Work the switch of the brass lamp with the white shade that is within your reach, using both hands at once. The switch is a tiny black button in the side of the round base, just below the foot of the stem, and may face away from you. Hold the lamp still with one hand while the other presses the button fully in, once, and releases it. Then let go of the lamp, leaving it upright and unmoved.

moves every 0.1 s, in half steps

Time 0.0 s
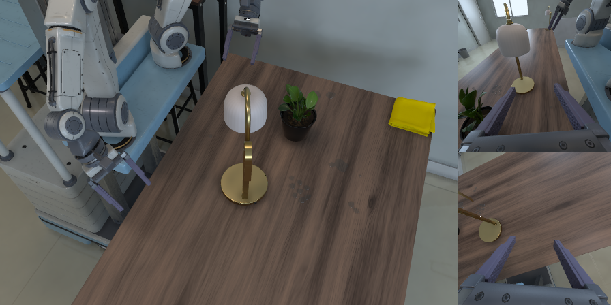C555 R438722375543589482429521432080e413627449 L502723499478541412403497523080e481635536

hold
R505502497500496500500 L500496496
R517504493501490497500 L500488487503500501500
R532508487503482494500 L501478477505498504500
R546514484504474491500 L502468467507498505500
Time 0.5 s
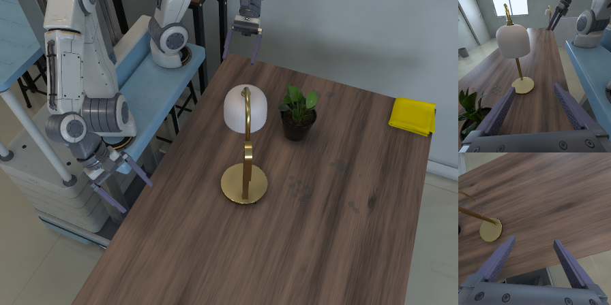C555 R440723374545588485433522429080e412626445 L502721497478542412403497523080e480634534

R559520484504466491500 L505460459507496505500
R571526484505462488500 L505454451509496504500
R577532487504458486500 L505450447510496506500
R581536490505458484500 L507450446510494506500
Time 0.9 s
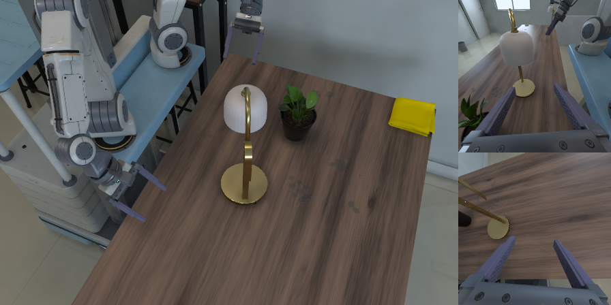C555 R451727372552585498451528418080e412625429 L503714490478547414402492520080e472629527

R582542496502458483500 L507448446507494505500
R582546501501460481484 L510448447507494505474
R583552507501460481500 L510448447506494503500
R584556511500462479466 L509450445508494502473
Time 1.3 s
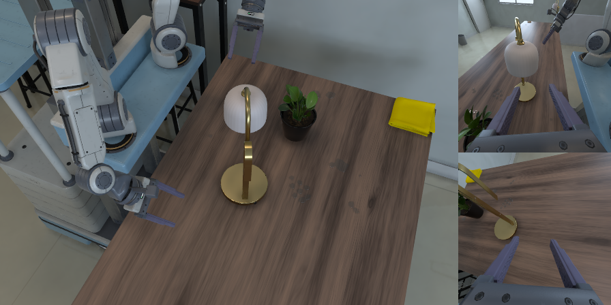C555 R465734371559580513475533409064e417628410 L505706481480550416402488517054e463627521

R585560517499462478500 L509450445508492502500
R582562521496464477480 L509450445507492501500
R581566524495464478500 L509452445504492500500
R582568528493464479490 L508452443504492500500
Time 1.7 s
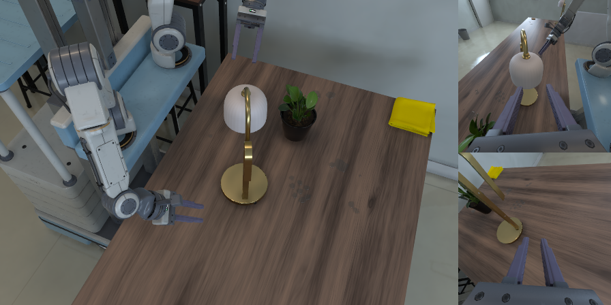C555 R479745375564572526500533406024e426636394 L506697471483554418402487512048e454625518

R581572531490464478500 L507454442504492498500
R580574534488466477486 L506454440504492498500
R577574533485468476500 L506456440503492496500
R576574536485468476500 L505458438502492495500
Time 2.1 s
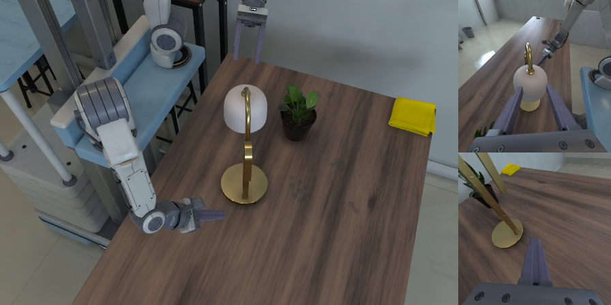C555 R493757380567566535524526406000e438647382 L507690461487557419401488507048e448625518

R576574536484468479500 L504458436502492492500
R576574538484468479500 L501460436501490490500
R572572540484470479500 L500464438501490490500
R568566540485472481500 L498468442499492489500
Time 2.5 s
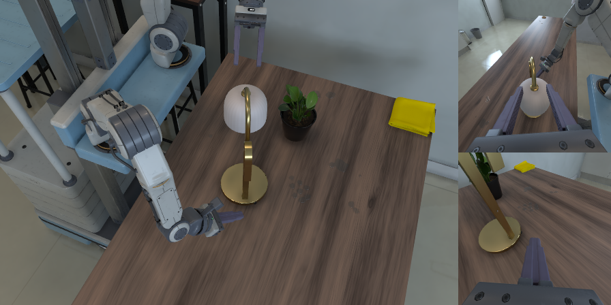C555 R506770387567561542544513411000e451661377 L508683450494558419400493502048e443625519

R559558536486476483500 L499474448497494490500
R548548533488480486500 L499478457497494490500
R537536526492486489500 L498484467498494492500
R527526520495490491500 L496488475499496494500
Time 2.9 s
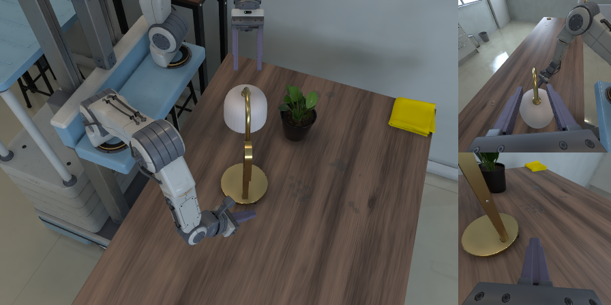C555 R515779392567558546555503417000e460671376 L508679442501558418400498498048e441625520

R517518514497494495500 L496492484
hold
hold
L500500500
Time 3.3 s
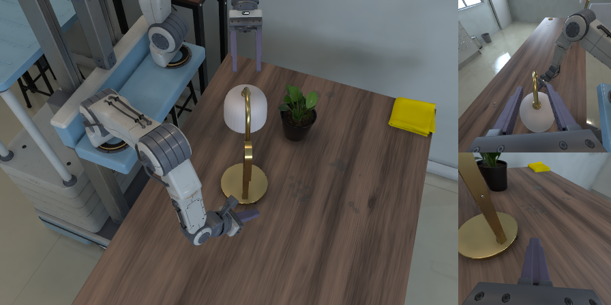C555 R517781394567557548558500418000e463674377 L507678440502557418400500497048e440625521

hold
hold
R505510509 L502516478
R511520517 L502532458500500500495
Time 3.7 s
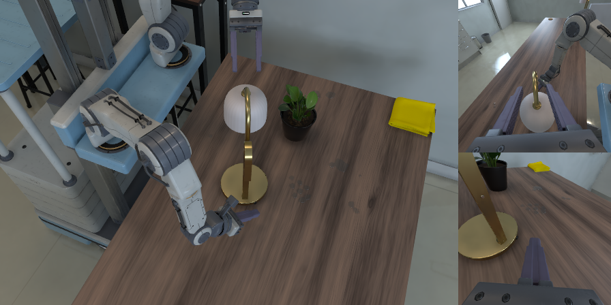C555 R517781394567557547558500418000e463674377 L507679440502557418400500497048e440625521

R513530525 L502548437
R514532526 L502550433500500500494
R514532529 L500544438
R512530530 L502536449500500500495
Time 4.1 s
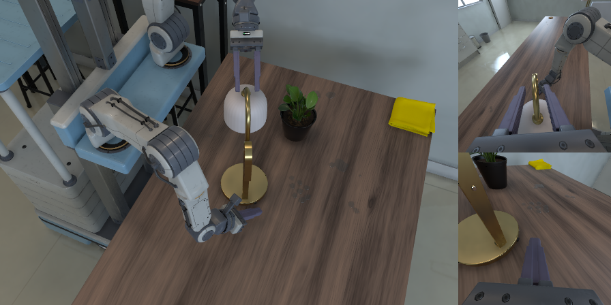C555 R520787399567557548558501418000e467678378 L508687429502558418400500497037e448625517

R508526527 L500524463
R502520524 L501516477499500498494
R501514518497500499500 L500508488
R498506513 L500504496
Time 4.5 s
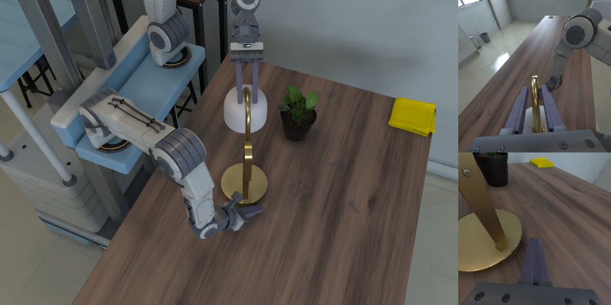C555 R521791403567557547558500418000e470682380 L508690424502557418400500498026e451625515

R498504508
hold
hold
L500500500500500500474
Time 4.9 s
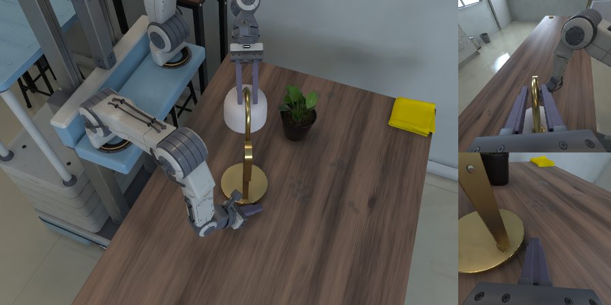C555 R520791404567558547558499418000e471682380 L508690424502557418400500498026e451625515

hold
hold
hold
hold
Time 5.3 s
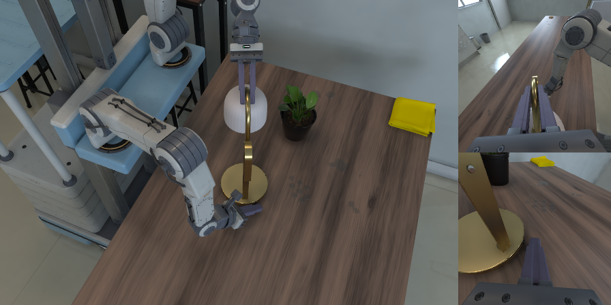C555 R520791404567558547558499418000e471682380 L508690424502557418400500498013e451625515

hold
R498500508503500501500
R496500514503502501500 L500502500
R493500517
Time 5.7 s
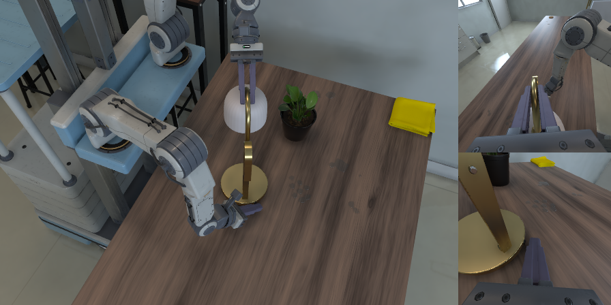C555 R520791405567557547557500418000e471682380 L508690424502557418400500498013e451625515

R494498515
R495498512
R496500509
hold
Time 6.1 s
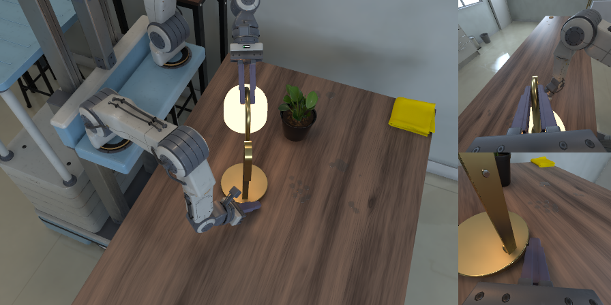C555 R519791407567557547557500418000e471682381 L508690424502557418400500497013e451625515

hold
hold
R506498490
R512496475
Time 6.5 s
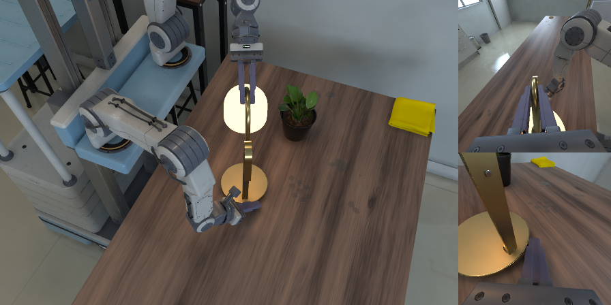C555 R519791407567557547557500418000e471682381 L508690424502557418400500497013e451625515

R520492457
R525490445
R530486434
R533484427 L500502500500500500535
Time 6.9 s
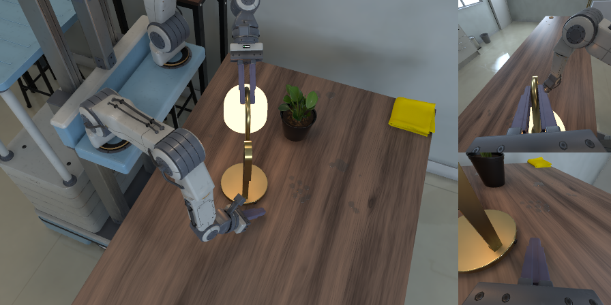C555 R523790399567557547557501418000e469681379 L508690424502557418400500497013e451625515

R536480424
R536478424 L501500502
R531478428 L499490514
R528480435500500500540 L499476532
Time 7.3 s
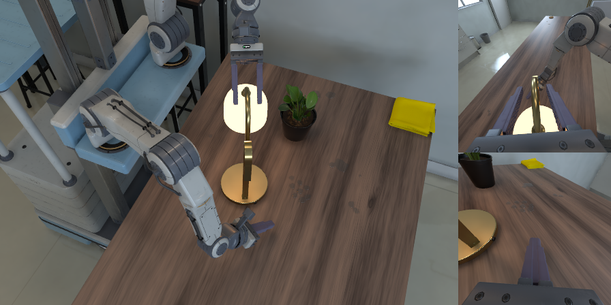C555 R529786386567557547557501418000e467682376 L508690424502557418400500497048e451625515

R522484449500500500540 L498458551
R517488464500500500540 L500444566
R509492479500500500540 L499436573
R506496490500500500537 L499432573503500501532
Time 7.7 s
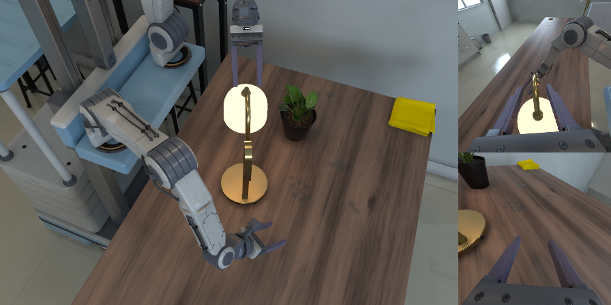C555 R532784378567557547557501418073e465683374 L508682434502557418400500497048e444625519

L497434565
L497438554
L497450540
L497462529
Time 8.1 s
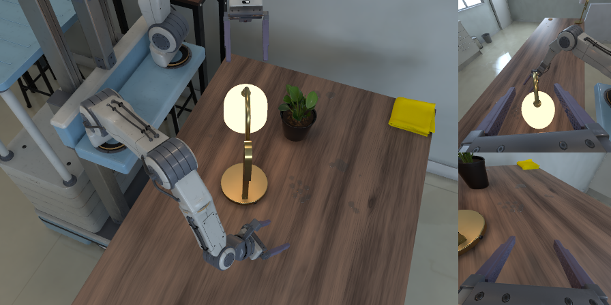C555 R533784378567557547557501418080e465683374 L507672444502558418400500497080e437626521

L498478517
hold
hold
hold
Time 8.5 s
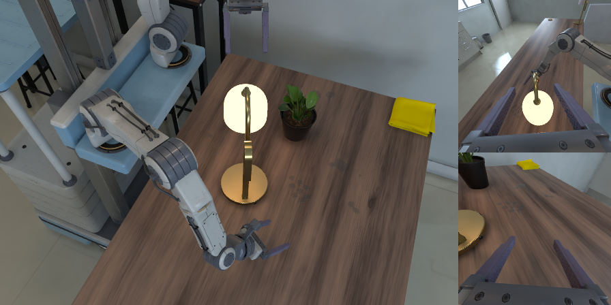C555 R533784378567557547557501418080e465683374 L507669446502558419400500497080e436626521

hold
hold
hold
hold
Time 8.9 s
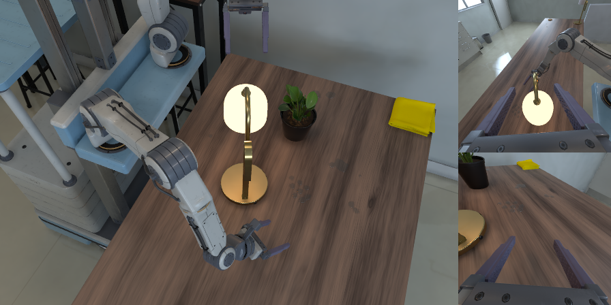C555 R533784378567557547557501418080e465683374 L507669446502558418400500497080e436626521

hold
hold
hold
hold
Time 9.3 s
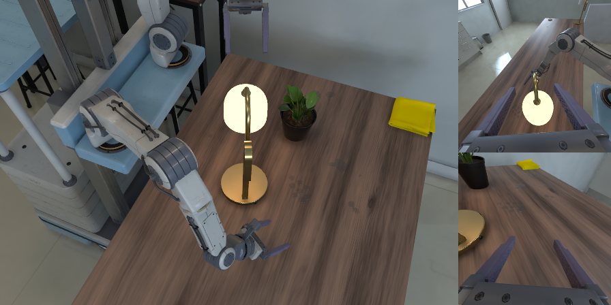C555 R533784378567557547557501418080e465683374 L507669446502558418400500497080e436626521

hold
hold
hold
hold
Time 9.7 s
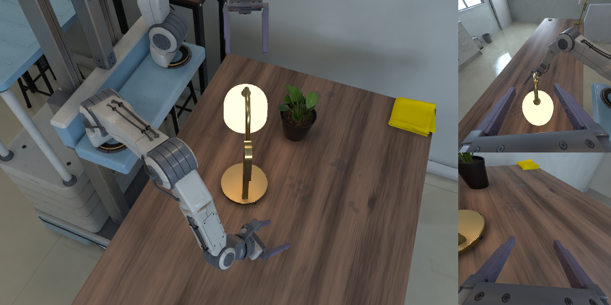C555 R533784378567557547557501418080e465683374 L507669446502558418400500497080e436626521

done
